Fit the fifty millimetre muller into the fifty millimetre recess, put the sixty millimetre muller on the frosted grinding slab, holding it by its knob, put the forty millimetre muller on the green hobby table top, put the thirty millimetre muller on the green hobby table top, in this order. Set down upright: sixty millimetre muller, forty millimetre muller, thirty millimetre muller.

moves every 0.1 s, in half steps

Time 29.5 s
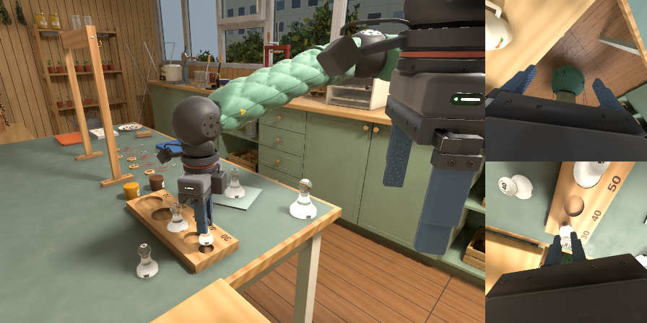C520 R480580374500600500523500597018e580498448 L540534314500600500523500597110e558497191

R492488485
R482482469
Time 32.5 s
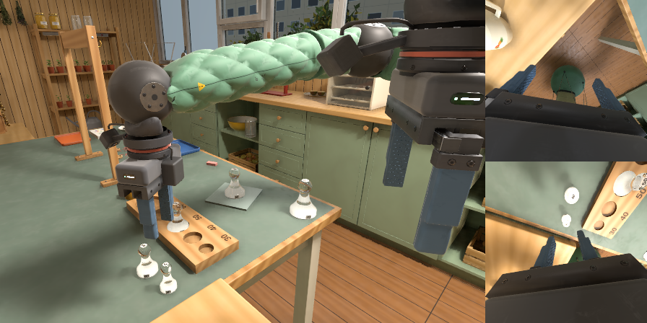C520 R465565353500600500523500597042e570496424 L540534314500600500523500597110e558497192

hold
hold
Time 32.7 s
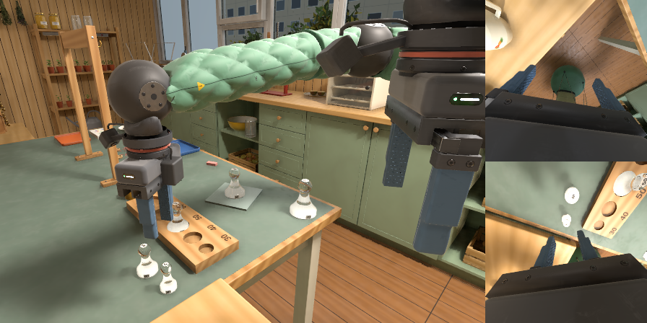C520 R465565353500600500523500597042e570496424 L540534314500600500523500597110e558497192

hold
hold
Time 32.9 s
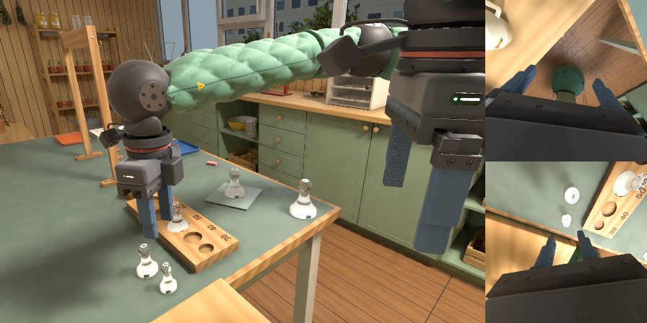C520 R465565353500600500523500597042e570496424 L540534314500600500523500597110e558497192

hold
hold
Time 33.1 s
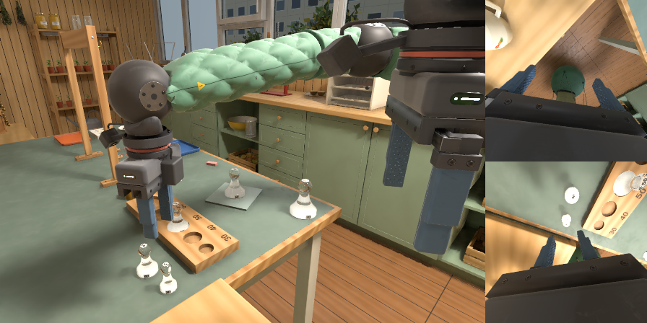C520 R465565353500600500523500597042e570496424 L540534314500600500523500597110e558497192

hold
hold
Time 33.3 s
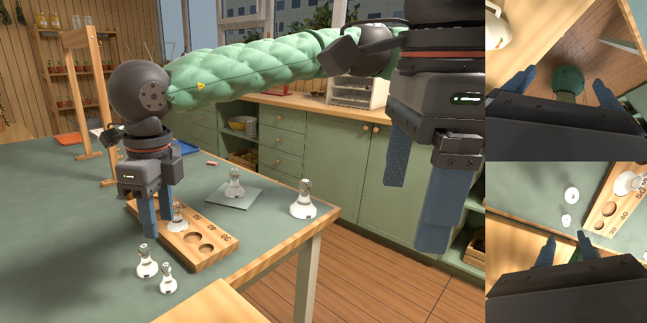C520 R465565353500600500523500597042e570496424 L540534314500600500523500597110e558497192

done
